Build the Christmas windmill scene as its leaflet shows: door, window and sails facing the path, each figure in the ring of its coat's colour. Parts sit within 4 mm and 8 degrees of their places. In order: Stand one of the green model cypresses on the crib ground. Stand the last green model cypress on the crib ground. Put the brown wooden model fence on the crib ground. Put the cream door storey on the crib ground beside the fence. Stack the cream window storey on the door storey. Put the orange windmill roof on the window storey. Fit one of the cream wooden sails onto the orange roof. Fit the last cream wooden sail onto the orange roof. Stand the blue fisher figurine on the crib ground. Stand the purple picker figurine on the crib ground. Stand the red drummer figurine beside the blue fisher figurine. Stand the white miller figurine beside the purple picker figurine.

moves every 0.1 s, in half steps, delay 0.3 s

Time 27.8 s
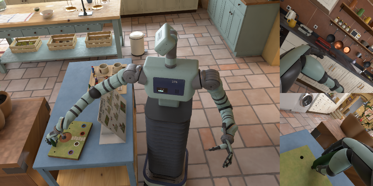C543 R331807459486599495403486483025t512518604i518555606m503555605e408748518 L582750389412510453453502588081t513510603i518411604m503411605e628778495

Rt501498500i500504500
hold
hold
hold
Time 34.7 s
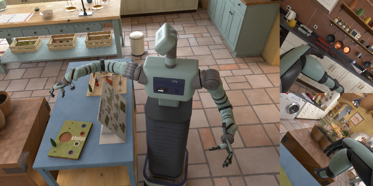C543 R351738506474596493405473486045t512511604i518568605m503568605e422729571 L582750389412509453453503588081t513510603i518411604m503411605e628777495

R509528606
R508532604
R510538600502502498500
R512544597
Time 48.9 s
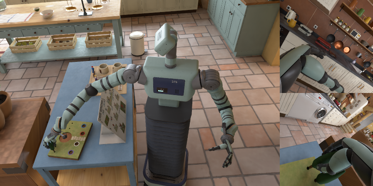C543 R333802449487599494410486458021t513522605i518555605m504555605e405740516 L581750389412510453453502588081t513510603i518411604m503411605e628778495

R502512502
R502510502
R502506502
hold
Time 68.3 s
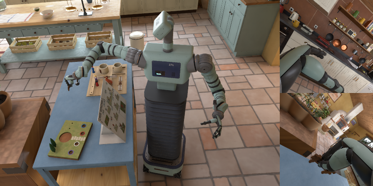C543 R352759545471595507408470524002t513529605i518543606m504544606e412718605 L580750431411510455455503589081t513510603i518411604m503411605e627778536

R497560424497482488500
R497560426497488486500
R495562428497498486500
R495564428497504486500
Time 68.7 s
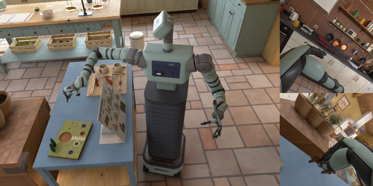C543 R350771530472596503404472510002t513529605i518543606m504544606e407719596 L580750431411510455455502589081t513510603i518411604m503411605e627778536

R499568430497508486500
R502572436497512490500
R503568449497510494500
R505560463500508498500
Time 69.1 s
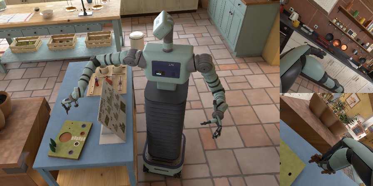C543 R348788512484599502402484509002t513529605i518543606m504544606e404734576 L580750431411510455455502589081t513510603i518411604m503411605e627778536

R504546482
R504530496
R502514502498500500500
hold
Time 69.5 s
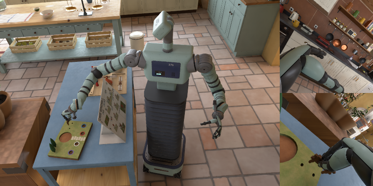C543 R348803502488599503402488516002t513529605i518543606m504544606e407745563 L580750431411510455455502589081t513510603i518411604m503411605e627778536

hold
hold
hold
hold
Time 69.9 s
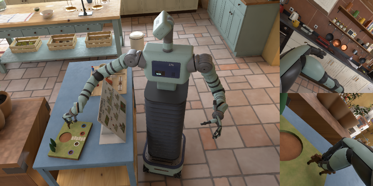C543 R348806502488599502402488516002t513529605i518543606m504544606e408746563 L580750431411510455455502589081t513510603i518411604m503411605e627778536

R502496502
R502494504
hold
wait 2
R498500502499502494500
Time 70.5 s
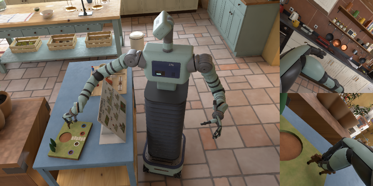C543 R348806502488599502402488517002t513529605i518543606m504544606e407746563 L580750431411510455455502589081t513510603i518411604m503411605e627778536

R497502506499502488500
R495504507499502488500
R495504507499502488500
R498506504
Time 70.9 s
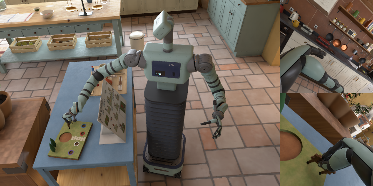C543 R348806502491600502402491517002t513529605i518543606m504544606e407746563 L580750431411510455455502589081t513510603i518411604m503411605e627778536

R500510502
R502510500
R504512502
R502514502
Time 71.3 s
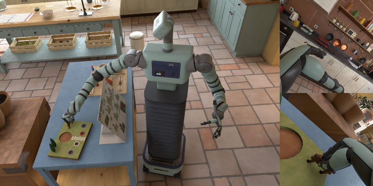C543 R347809503498600501402498518001t513530605i518543606m504544606e407746562 L580750431411510455455502589081t513510603i518411604m503411605e627778536

hold
hold
R500498502
R500492504
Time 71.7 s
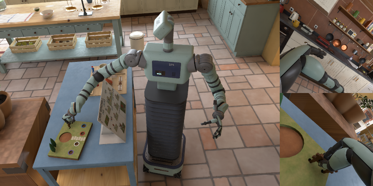C543 R348810503498600501402498518000t513531604i518542606m504543605e408747561 L580750431411509455455502589081t513510603i518411604m503411605e627778536

R501488506
R503484506
hold
R502492502
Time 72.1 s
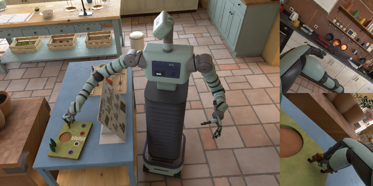C543 R347810504498600501402498518000t513531604i518543606m504543605e408746562 L580750431411510455455502589081t513510603i518411604m503411605e627778536

hold
hold
R502498500500502502500
R502496498500504504500
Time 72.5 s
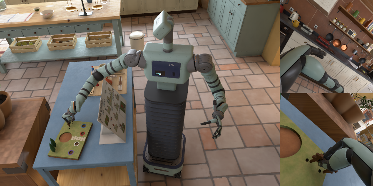C543 R348808504498600501402498518000t513531604i518543606m504544605e407746563 L580750431411510455455502589081t513510603i518411604m503411605e627778536

R502496496498504504500t501513495
R502496496498504502500
R502496498500502502500
hold
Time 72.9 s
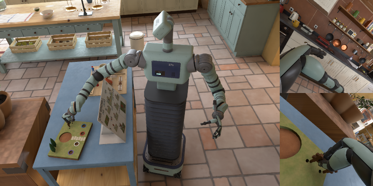C543 R347808504496600501402496520000t513531604i518543606m504544605e407746562 L580750431411510455455502589081t513510603i518411604m503411605e627778536

hold
R502498502500502502500
R502502500
R502508500500500502500
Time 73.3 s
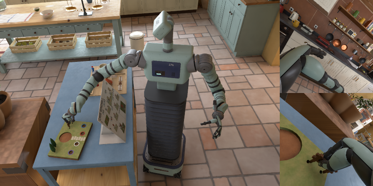C543 R347808503495600501402495521000t513531604i518543606m504544605e408746562 L580750431411510455455502589081t513510603i518411604m503411605e627778536

R502512502
R502512502
R502514502
R502514502
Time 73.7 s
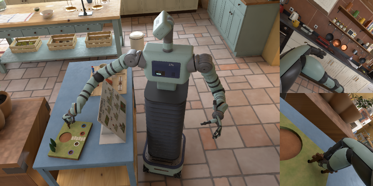C543 R347810503494600501403494522000t513531604i518543606m504544605e408747561 L580750431411510455455502589081t513510603i518411604m503411605e627778536

hold
hold
R500506504
R503498506
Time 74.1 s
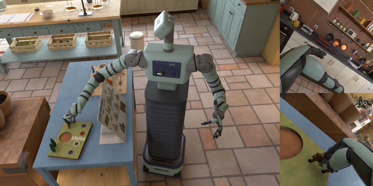C543 R348810503493600501403493522000t513532604i518543606m504544605e409748560 L581750431411509455455502589081t513510603i518411604m503411605e627778536

R501490506500500500500
R501484506
R502486504
R504490502
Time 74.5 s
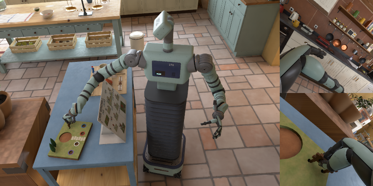C543 R348810504494600501403493522000t513532604i518543606m504544605e408747562 L580750431411510455455502589081t513510603i518411604m503411605e627778536

Re496490502
hold
hold
hold
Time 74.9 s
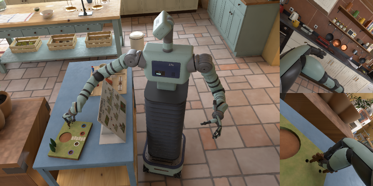C543 R348808504493600501403493522000t513532604i518543606m504544605e408746563 L580750431411510455455502589081t513510603i518411604m503411605e627778536

hold
R502500496502502500500
R501502494504504500500
R502506496
R500510498
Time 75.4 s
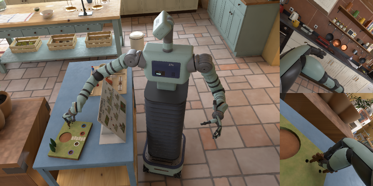C543 R348808504493600501403493522000t513532604i518543606m504544605e407746563 L580750431411510455455502589081t513510603i518411604m503411605e627778536

R500512500
R502514502
R502514502
R500514502
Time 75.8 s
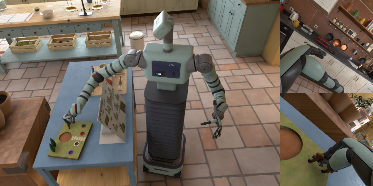C543 R347810503494600503403493524000t513532604i518543606m504544605e408747559 L580750431411510455455502589081t513510603i518411604m503411605e627778536

hold
hold
R500506504
R501498506
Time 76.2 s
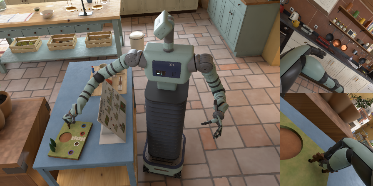C543 R348810503493600502403493524000t513532604i518543606m504544605e408747559 L581750431411509455455502589081t513510603i518411604m503411605e627778536

R501490506500500500500
R501484506
R502486504
hold
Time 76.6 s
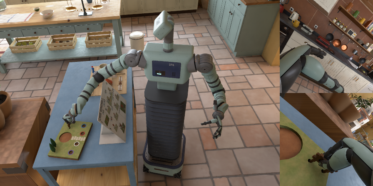C543 R348810503494600503403493524000t513532604i518543606m504544605e408747561 L580750431411510455455502589081t513510603i518411604m503411605e627778536

hold
hold
R500498498
R499502494502500500500
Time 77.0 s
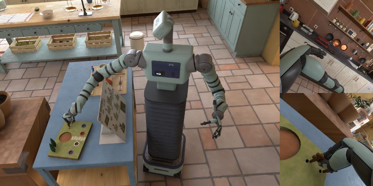C543 R348808504493600502403493523000t513532604i518543606m504544605e408746561 L580750431411510455455502589081t513510603i518411604m503411605e627778536

R502506496i500494498m500495498
R502510500
R502512502
R504514502
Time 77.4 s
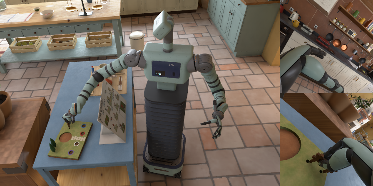C543 R347809503494600503403493524000t513532604i518543606m504544605e408747560 L580750431411510455455502589081t513510603i518411604m503411605e627778536

hold
R500514502
hold
hold
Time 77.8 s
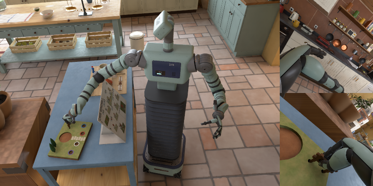C543 R348810503493600503403492523000t513532604i519543606m504544605e408748559 L581750431411509455455502589081t513510603i518411604m503411605e627778536

R500506504
R501498506500500500500
R501490506
R503484506
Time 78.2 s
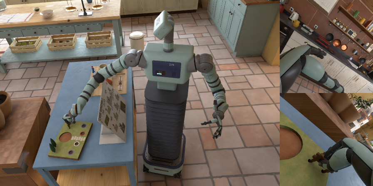C543 R348810503493600503403492523000t513532604i519543606m504544605e408748559 L580750431411509455455502589081t513510603i518411604m503411605e627778536

R502486504
hold
hold
hold
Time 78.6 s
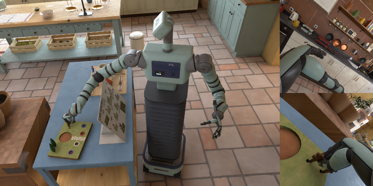C543 R348809504493600503403492523000t513532604i519543606m504544606e408747561 L579750431411510455455502589081t513510603i518411604m503411605e627778536

hold
Re490478499
Re482460498
Re481456494
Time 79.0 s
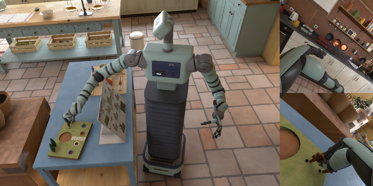C543 R348808504493600503403492523000t513532604i519543606m504544606e408747561 L580750431411510455455502589081t513510603i518411604m503411605e627778536

Re483458492
Re485460489
hold
hold
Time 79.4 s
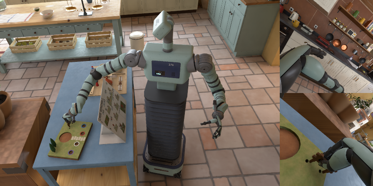C543 R348809504493600503403492523000t513532604i519543606m504544606e404738560 L580750431411510455455502589081t513510603i518411604m503411605e627778536

hold
R501498494502498502500t502511496i499493497
R503502486502496504500
R503506490502498502500
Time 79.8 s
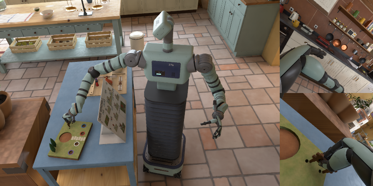C543 R348808504493600503403492523000t513532604i519543606m504544606e403735559 L580750431411510455455502589081t513510603i518411604m503411605e627778536

R502510498
R502512502i499496498
R502510502
R502504502
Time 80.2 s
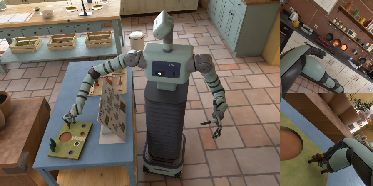C543 R348810502492600505403491522000t513530604i519542605m504543605e404737556 L580750431411510455455502589081t513510603i518411604m503411605e627778536

hold
hold
Rt501507498i499498499m500498499
Rt500501500i500501500m500499500
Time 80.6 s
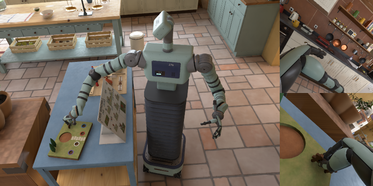C543 R348812502492600505403491522000t513530604i518542605m504543605e404739556 L580750431411510455455502589081t513510603i518411604m503411605e627778536

Rt500499500m500501500
Rt500499500i500502501m500502500
Rt500499500i500503501m500503500
Rt500498499i500504501m500504500
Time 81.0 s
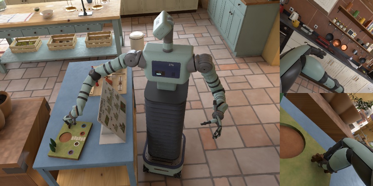C543 R348812502492600505403491522001t513529605i518542605m504543606e404739556 L580750431411510455455502589081t513510603i518411604m503411605e627778536

Rt500492500i500514500m500511500
Rt500488500i500517500m500513500
Rt500491500i500512499
Rt500497500i500507499
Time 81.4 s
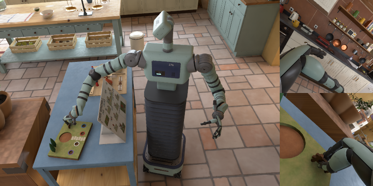C543 R348813502492600505403491522009t513526604i518546607m504548605e404739556 L580750431411510455455502589081t513510603i518411604m503411605e627778536

Rt500502500
hold
hold
hold
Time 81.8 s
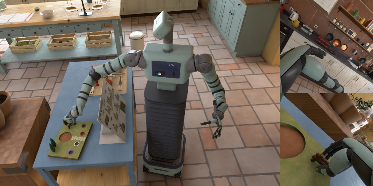C543 R348813502492600505403491522028t513518604i518558605m504558605e404739556 L580750431411510455455502589081t513510603i518411604m503411605e627778536

hold
hold
hold
hold
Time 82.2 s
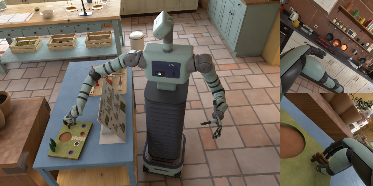C543 R348813502492600505403491522026t513520605i518559605m504558605e404739556 L580750431411510455455502589081t513510603i518411604m503411605e627778536

R502482500
R500464502
R497454514e488462523
R491450531500498500500t500499500m500501500e485452532
R485450554
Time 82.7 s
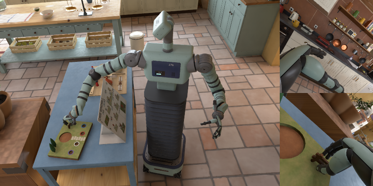C543 R348811502492600505403491522026t513520605i518559605m504558605e404738556 L580750431411510455455502589081t513510603i518411604m503411605e627778536

R483456576500496500500i500501500
R484462588500494500500
R488468590500494500500
R492474585500496500500
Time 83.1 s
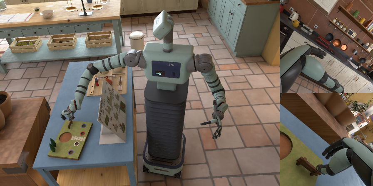C543 R345800511491599504403490520027t513519605i518559605m504559605e400724567 L580750431411510455455502589081t513510603i518411604m503411605e627778536

R497480575500496498500
R501486556502496498500
R504490538
R502492520
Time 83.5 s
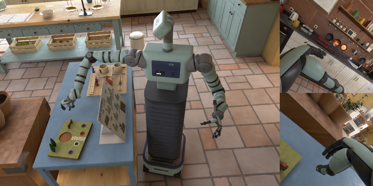C543 R342795528490599504402490517028t513519605i518560605m504559605e400711576 L580750431411509455455503589081t513510603i518411604m503411605e627778536

R501496506500500500500
R502498500
hold
hold
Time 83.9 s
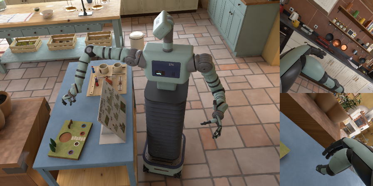C543 R342793537491600504402490515028t513519605i518560605m504559605e401702577 L580750431411510455455502589081t513510603i518411604m503411605e627778536

Re501510508
Re502524522
R502496500e505540536
Re510554543
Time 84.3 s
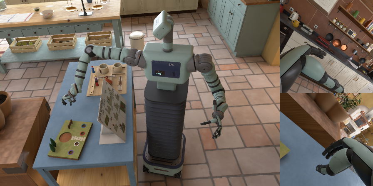C543 R342794537491600504402491515028t513519605i518560605m504559605e402703578 L580750431411510455455502589081t513510603i518411604m503411605e627778536

Re515572549
R500496500e520580546
Re526588538
Re531598525
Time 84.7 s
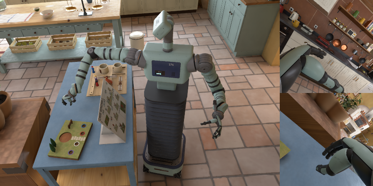C543 R343793537491600504401491515028t513519605i518560605m504559605e403710584 L580750431411510455455502589081t513510603i518411604m503411605e627778536

Re538604514
Re540604500
R502498498e543602486
Re538584478
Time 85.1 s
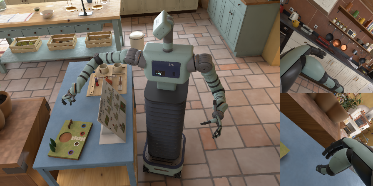C543 R342793538492600504401491515028t513519605i518560605m504559605e410735593 L580750431411510455455503589081t513510603i518411604m503411605e627778536

R504498498
hold
hold
R501484510500498500500t500499500m500501500
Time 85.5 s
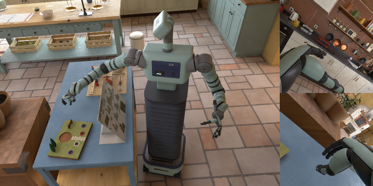C543 R342793538491600504402491515028t513519605i518560605m504559605e417751590 L580750431411510455455502589081t513510603i518411604m503411605e627778536

R500468526i500501500
R501454548500498502500
R501446568t500499500
R502448582500500504500
